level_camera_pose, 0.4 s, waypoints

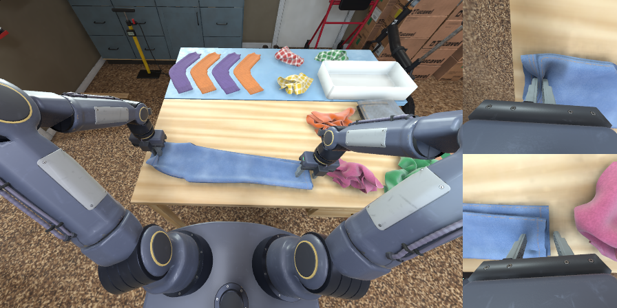R 282 623 308, -9 100 0, 99 9 -5, 56. L -296 618 403, 0 100 1, 100 0 -3, 9. Base. Camera 1438, 0 84 54, 100 0 0
R570656327491600500599509495056 L426655351500600501600500497009 B500500500

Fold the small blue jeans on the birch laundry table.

R570656327491600500599509496050 L426655351500600500600500497004
